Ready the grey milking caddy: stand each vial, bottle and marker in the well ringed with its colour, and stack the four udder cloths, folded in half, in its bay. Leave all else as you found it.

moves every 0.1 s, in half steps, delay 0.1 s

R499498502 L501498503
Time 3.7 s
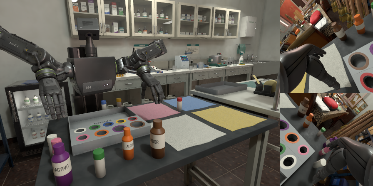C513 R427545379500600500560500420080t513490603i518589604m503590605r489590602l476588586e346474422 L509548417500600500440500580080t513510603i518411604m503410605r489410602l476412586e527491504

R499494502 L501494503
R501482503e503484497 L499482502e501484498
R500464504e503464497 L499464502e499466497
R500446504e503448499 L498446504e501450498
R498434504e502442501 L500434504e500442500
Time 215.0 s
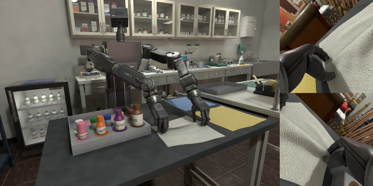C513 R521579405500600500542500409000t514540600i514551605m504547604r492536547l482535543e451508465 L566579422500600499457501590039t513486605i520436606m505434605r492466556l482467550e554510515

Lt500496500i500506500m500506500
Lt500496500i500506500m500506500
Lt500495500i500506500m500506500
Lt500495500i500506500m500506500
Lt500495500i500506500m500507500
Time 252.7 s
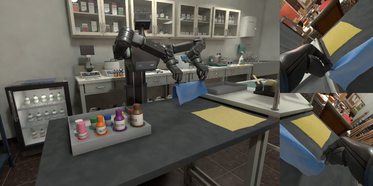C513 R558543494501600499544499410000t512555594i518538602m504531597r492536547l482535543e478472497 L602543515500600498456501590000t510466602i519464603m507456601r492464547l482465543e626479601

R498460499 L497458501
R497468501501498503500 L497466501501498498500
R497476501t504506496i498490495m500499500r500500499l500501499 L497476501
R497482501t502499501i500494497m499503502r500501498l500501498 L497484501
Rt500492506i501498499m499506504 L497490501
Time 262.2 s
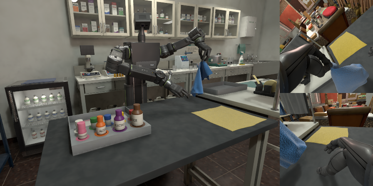C513 R568564493564570531544500410050t512508604i520571605m505571605r492534555l482533550e458512493 L602511509500600499455501589000t510466602i519464603m507456601r492464547l482465543e622466600

hold
hold
hold
hold
hold
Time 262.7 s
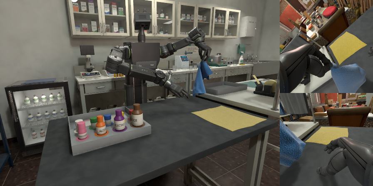C513 R568564493564570531544500410050t512508604i520571605m505571605r492534555l482533550e458512493 L602511509500600499455501589000t510466602i519464603m507456601r492464547l482465543e622466600

hold
hold
hold
hold
hold
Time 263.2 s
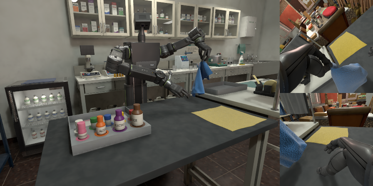C513 R568564493564570531544500410050t512508604i520571605m505571605r492534555l482533550e458512493 L602511509500600499455501589000t510466602i519464603m507456601r492464547l482465543e622466600

hold
hold
hold
hold
hold
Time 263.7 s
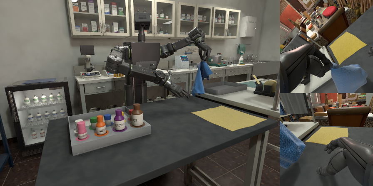C513 R568564493564570531544500410050t512508604i520571605m505571605r492534555l482533550e458512493 L602511509500600499455501589000t510466602i519464603m507456601r492464547l482465543e622466600

hold
hold
hold
hold
hold
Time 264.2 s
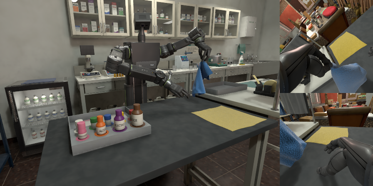C513 R568564493564570531544500410050t512508604i520571605m505571605r492534555l482533550e458512493 L602511509500600499455501589000t510466602i519464603m507456601r492464547l482465543e622466600

hold
hold
hold
hold
hold
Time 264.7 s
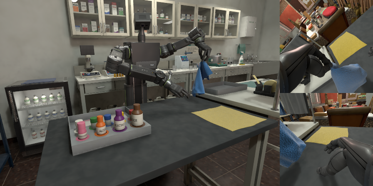C513 R568564493564570531544500410050t512508604i520571605m505571605r492534555l482533550e458512493 L602511509500600499455501589000t510466602i519464603m507456601r492464547l482465543e622466600

hold
hold
Rt501495500i500505500m500505500 L497500501500502500500
Rt501492500i500508500m500508500 L497500501500506500500
R498498504 L497498501500510500500
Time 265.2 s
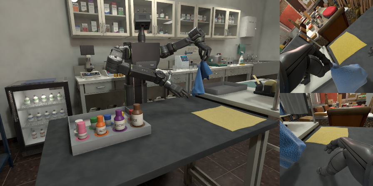C513 R568564493564570531544500410052t512507604i520572606m505572605r492534555l482533550e458512493 L602511509500600499455501589000t510466602i519464603m507456601r492464547l482465543e622466600

R498498504501500498500t500496500 L499498502500514500500
R498498505 L499498502500520500500
R498498505502500496500 L499498502500524500500
R498498505502500496500 L498498499499528502500
R498498505502500496500 L498498499499532502500
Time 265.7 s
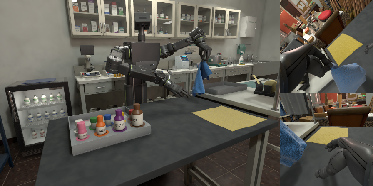C513 R569564493565570532544500410066t513500604i520578605m505579605r492534555l482533550e458512493 L602511509500600500466500594000t510466602i519464603m507456601r492464547l482465543e623467601

R498496505502500496500 L498498499500534500500
R499496506502500495500 L500500500500534500500
R499496506 L500498500500534500500
R499496508502500495500 L500498500498534499500
L500498500498536499500e502506501
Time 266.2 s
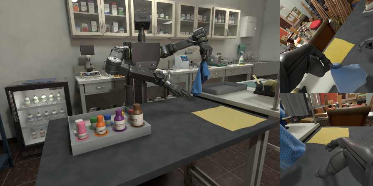C513 R569563494567567533544500410066t513500604i520578605m505579605r492534555l482533550e457514494 L602511508500600500489500599000t510465602i519464603m507456601r492464547l482465543e624470603

R497498507502500496500 L498498499500536500500
R498496505500500496500 L498498499500534500500
R498496505501500494500 L498498499500534500500
R498496505502500495500 L498498499500534500500
R497498507502500495500 L500498500500534500500
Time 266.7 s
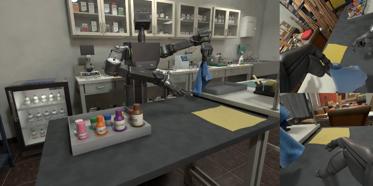C513 R569563495569565533544500410066t513500604i520578605m505579605r492534555l482533550e456516494 L602511508500600500515500599000t510465601i519464603m507455601r492464547l482465543e625472603

R497498507 L498500499499536502500
R497496507502500496500 L498498499499536502500
R499496506502500496500 L498498499500536500500
R499496506502500495500 L497500501500534500500
R498498505 L498498499498534499500
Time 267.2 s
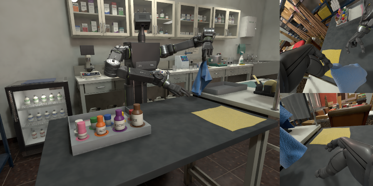C513 R569562496570562534544500410066t513500604i520578605m505579605r492534555l482533550e455518495 L602511507499600500539501592000t510464601i519465603m507455601r492464547l482465543e625475601

R497498507502500495500 L500500500500534500500i494513492
L500498500500534500500
R498496505502500496500 L500498500500534500500
R498496505502500496500 L497498501500532500500e494500478
R498496505502500496500 L497498501500528500500
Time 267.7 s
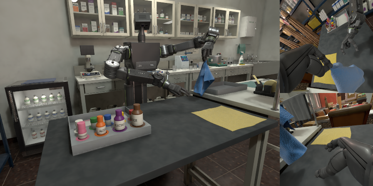C513 R569562497572560535544500410066t513500604i520578605m505579605r492534555l482533550e454520495 L603511507499600500561501579000t510464601i519465603m507455601r492464547l482465543e625478597

R498498505502500496500 L497498501500522500500
L497498501500518500500
R498498504 L497498501500514500500
hold
L499500502501506498500
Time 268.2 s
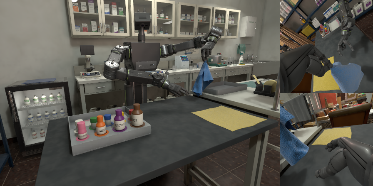C513 R569562498573558536544500410066t513500604i520578605m505579605r492534555l482533550e453521496 L602511507499600500573501568000t510464601i519466603m507455601r492464547l482465543e624478594

hold
L497498501
L497498501498500499500
hold
hold
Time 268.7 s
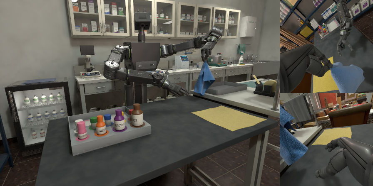C513 R569562498573558536544500410066t513500604i520578605m505579605r492534555l482533550e453521496 L603511507499600500575500566000t510464601i519466603m507454601r492464547l482465543e624478594

hold
hold
hold
hold
hold
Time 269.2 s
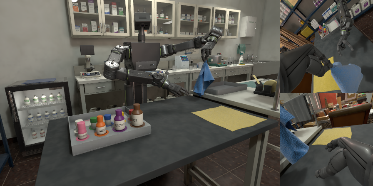C513 R569562498573558536544500410066t513500604i520578605m505579605r492534555l482533550e453521496 L603511507499600500575501567000t510464601i519466603m507454601r492464547l482465543e624478594

hold
hold
hold
hold
hold
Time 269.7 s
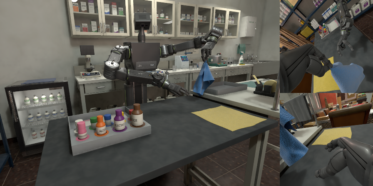C513 R569562498573558536544500410066t513500604i520578605m505579605r492534555l482533550e453521496 L603511507499600500575501567000t510464601i519466603m507454601r492464547l482465543e624478594

hold
hold
hold
hold
hold
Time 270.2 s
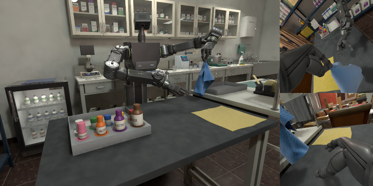C513 R569562498573558536544500410066t513500604i520578605m505579605r492534555l482533550e453521496 L603511507499600500575501567000t510464601i519466603m507454601r492464547l482465543e624478594

hold
hold
hold
hold
hold
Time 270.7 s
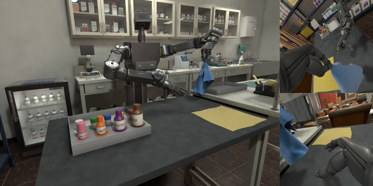C513 R569562498573558536544500410066t513500604i520578605m505579605r492534555l482533550e453521496 L603511507499600500575501567000t510464601i519466603m507454601r492464547l482465543e624478594

hold
hold
R502498501501498498500t500497500i500504500m500503500
R504496500501496498500t500495500i500505500m500505500
R508494497502494496500
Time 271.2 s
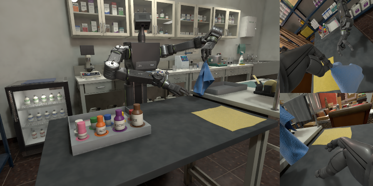C513 R569562498573558536544500410068t513499604i520580606m505579605r492534555l482533550e453521496 L603511507499600500575501567000t510464601i519466603m507454601r492464547l482465543e624478594

R511492496502492496500
R516490494502488496500
R520488494502486495500
R526486492504482495500
R528484491505480493500
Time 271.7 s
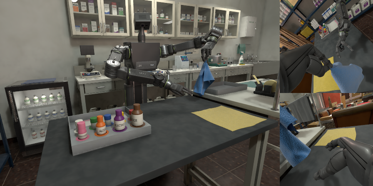C513 R572560497572555542550500413076t513495604i520583605m505584605r492534555l482533550e456518495 L603511507500600500575501567000t510464601i519466603m507454601r492464547l482465543e624478594

R531484490505478493500
R531484490505478493500
R533484490505478493500
R534484493505478493500
R534486497503478493500
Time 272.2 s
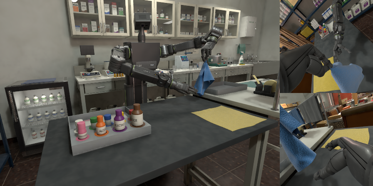C513 R578557496567550555563501422076t513495604i520583605m505584605r492534556l482533550e464511493 L603511507500600500575501567000t510464601i519466603m507454601r492464547l482465543e624478594

R533488504503478493500
R531492509502482495500
R530496516502488496500
R529500519501494498500
R526504525
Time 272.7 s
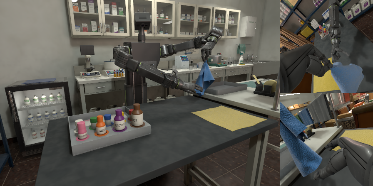C513 R586555497560546565574500432076t513495604i520583605m505584605r492534556l482533550e475506494 L603511507500600500575501567000t510464601i519466603m507454601r492464547l482465543e624478594

R523506528
R521506527
R519504526
R515504524
R512504518
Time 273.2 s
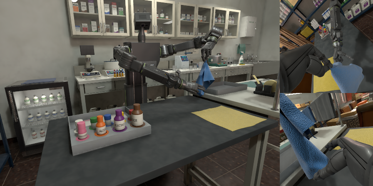C513 R591557502560545566574500433076t513495604i520583605m505584605r492534556l482533550e480508495 L603511507499600500575501567000t510464601i519466603m507454601r492464547l482465543e624478594

R509502515
R506502511
R503500508
R501500507
hold
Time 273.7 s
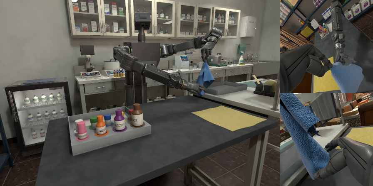C513 R594557505560545566574500433076t513495604i520583605m505584605r492534556l482533550e481510496 L603511507499600500575501567000t510464601i519466603m507454601r492464547l482465543e624478594

hold
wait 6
R497500501
R498502504
hold
R500502504
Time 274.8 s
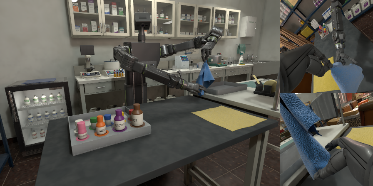C513 R594558505560545566574500433076t513495604i520583605m505584605r492534556l482533550e482510496 L603511507499600500575501567000t510464601i519466603m507454601r492464547l482465543e624478594

R498500504
hold
hold
Rt500504500i500498500m500496500
Rt500506500i500496500m500494500
Rt500506500i500496500
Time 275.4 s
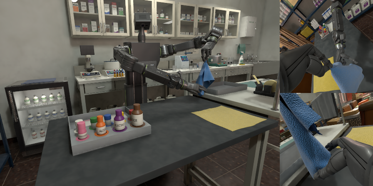C513 R594558506560545566574500433074t513496604i520583606m505583605r492534556l482533550e482511497 L603511507499600500575501567000t510464601i519466603m507454601r492464547l482465543e624478594

Rt500505500i500496500m500494500
Rt500506500i500496500m500495500
Rt500506500i500496500m500495500
Rt500505500i500496500m500495500
Rt500505500i500496500m500495500
